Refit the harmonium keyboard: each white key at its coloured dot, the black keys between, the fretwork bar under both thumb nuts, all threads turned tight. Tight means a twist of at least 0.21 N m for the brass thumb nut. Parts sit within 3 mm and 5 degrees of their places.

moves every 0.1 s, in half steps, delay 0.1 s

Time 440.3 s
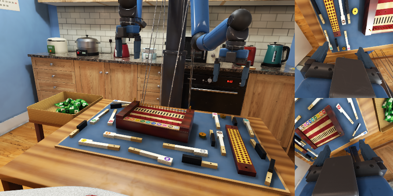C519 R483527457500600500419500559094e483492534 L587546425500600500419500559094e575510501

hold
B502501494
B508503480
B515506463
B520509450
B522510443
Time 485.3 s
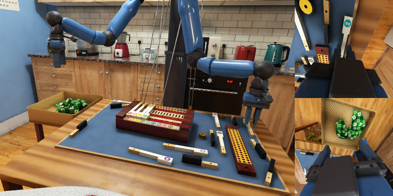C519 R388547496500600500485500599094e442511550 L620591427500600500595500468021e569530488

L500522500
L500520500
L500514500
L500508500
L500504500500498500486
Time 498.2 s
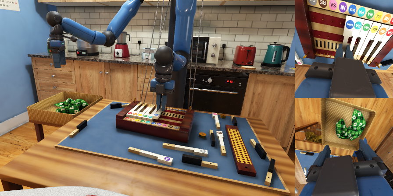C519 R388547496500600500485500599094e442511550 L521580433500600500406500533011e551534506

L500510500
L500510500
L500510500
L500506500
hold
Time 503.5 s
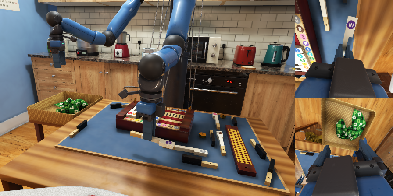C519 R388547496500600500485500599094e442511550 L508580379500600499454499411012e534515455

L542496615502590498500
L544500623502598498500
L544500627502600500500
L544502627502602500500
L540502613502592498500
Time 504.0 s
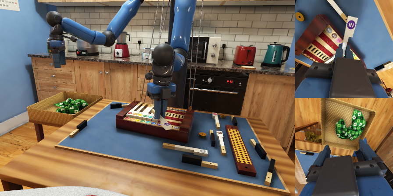C519 R388547496500600500485500599094e442511550 L519576409500600499403499474012e544530485

L535504593500576498500
L523504562502550500500
L512504530502524500500
hold
L500502500500502500500
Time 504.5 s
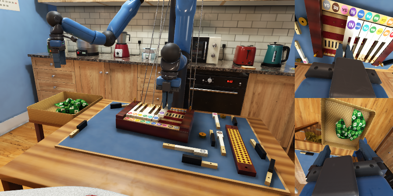C519 R388547497500600500485500599094e442511550 L527577431500600500406500533012e551534505

hold
hold
hold
hold
hold
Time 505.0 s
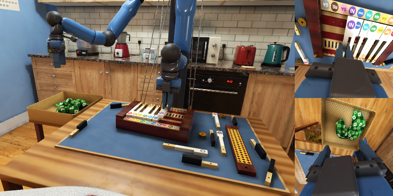C519 R388547496500600500485500599094e442511550 L527577430500600500406500534012e551534505

hold
L500500502
L502502504500498500500
L502506504
L500508502
L500510500
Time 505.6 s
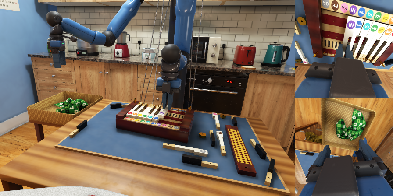C519 R388547496500600500485500599094e442511550 L528578431500600500406500533012e552534506

L500510500
L500510500
L500510500
L500510500
L500510500
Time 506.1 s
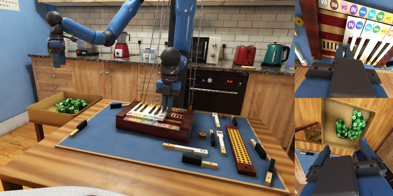C519 R388547496500600500485500599094e442511550 L527581431500600500406500533012e552534506

L500510500
L502508500
L502506502
L500502502500500500510
L500500500500500500505
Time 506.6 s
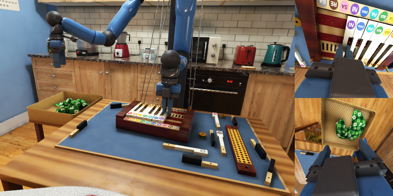C519 R388547496500600500485500599094e442511550 L528584431500600500406500533012e552534507

hold
hold
hold
hold
hold
hold
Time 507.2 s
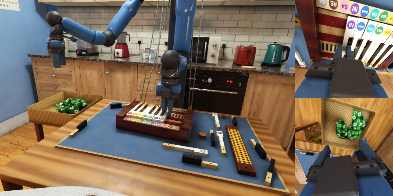C519 R388547496500600500485500599094e442511550 L528584431500600500406500533017e552534507

L500468500
L502440500500496500500
L514448502500478500500
L530470504500458500505
L548486507500432500500
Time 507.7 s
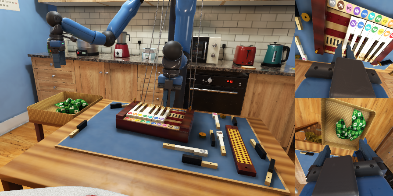C519 R388547496500600500485500599094e442511550 L530574431500600500402500522017e552534506

L562496509500410500500
L568500511502402500500
L570500509502400500500
L568500511500400498500
L568500513500400498500
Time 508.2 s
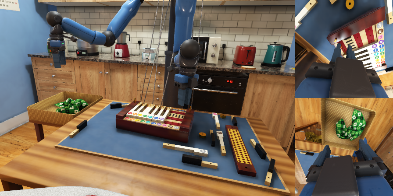C519 R388547496500600500485500599094e442511550 L548573433499600500421500438022e552534510

L568498515500398498500
L568498515500400498500
L568500517500400500500
L568500519500400500500
L566500521500400498500
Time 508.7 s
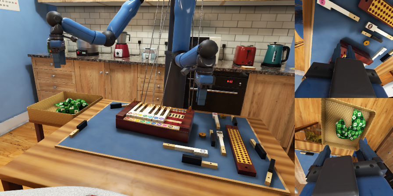C519 R388547496500600500485500599094e442511550 L567573437499600500507500400022e551534513

L566502523500398498500
L566508523500398500500
L564518523502402500500
L556544521502414498500
L544568517500430498500
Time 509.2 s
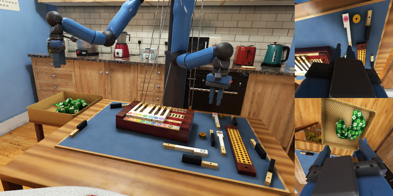C519 R388547496500600500485500599094e442511550 L585576443499600500586501449022e550533513

L526568510500458498500
L512554504500482498500
L504530502
hold
hold
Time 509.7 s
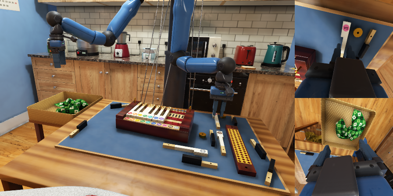C519 R388547496500600500485500599094e442511550 L590590445500600500597500475022e549533513

hold
hold
L500506498
L500514498
L500518498
L500520500
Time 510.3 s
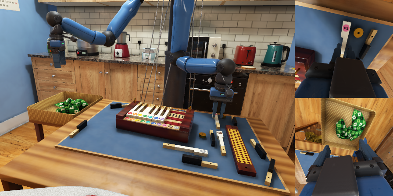C519 R388547496500600500485500599094e442511550 L590592445500600500597500474022e549533513

L500518500
L500514500
L502506500
L500502500500500500486
hold
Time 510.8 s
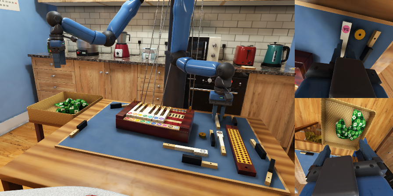C519 R388547496500600500485500599094e442511550 L590596445500600500597500474022e549533513

L500500500
hold
hold
hold
hold
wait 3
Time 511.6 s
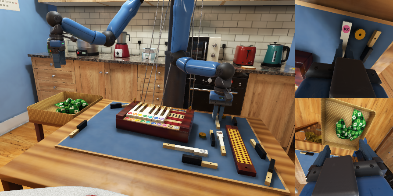C519 R388547496500600500485500599094e442511550 L590596445500600500597500474013e549533513

L500496500500500500495
L500472500
L500442500
L498412500500504500500
L492398498500512500500
L478416494500536500500
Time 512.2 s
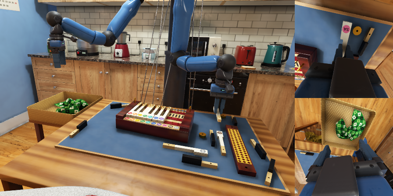C519 R388547496500600500485500599094e442511550 L590584445500600500596500473013e549533513

L462446487500560502500
L448474481502578502500
L440492477502592500500
L438498477500598500500
L438500479500598502500
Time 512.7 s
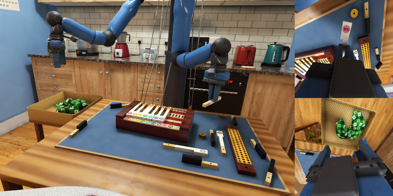C519 R388547496500600500485500599094e442511550 L578571441501600500563500423013e550534512

L438500481500598502500
L438500481500596502500
L438500479500596502500
L436500479500598502500
L436500481500598500500
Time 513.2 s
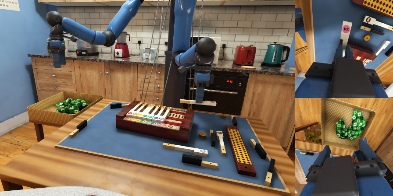C519 R388547496500600500485500599094e442511550 L561571435500600500474500403013e552534512

L438500481500598500500
L438498481500596502500
L436498481500598502500
L436500481500598502500
L440504483500594500500
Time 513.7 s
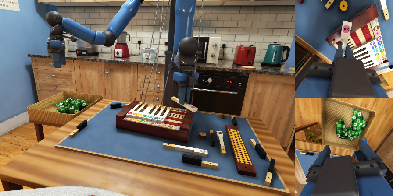C519 R388547496500600500485500599094e442511550 L543571430500600500406501465013e552534506

L448512485500582500500
L458522487500566502500
L474522492500540502500
L490518498500516500500
L498510500
